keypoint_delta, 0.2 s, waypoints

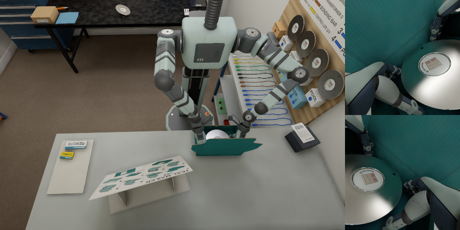R 193 992 378, 28 96 3, 11 -1 -99, 81, tips 12 -10 103, 18 88 104, 3 89 105, -11 88 103. L 344 995 382, -29 96 1, 9 1 100, 81, tips 13 11 103, 18 -85 106, 4 -89 105, -10 -89 102. Base. Camera 1874, 0 86 50, 100 0 0

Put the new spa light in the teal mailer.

R499501498501499501500499501t501499500i500501500m500501500r500501500 L501500499t501500500i500496498m500500500r500500500 B500500500
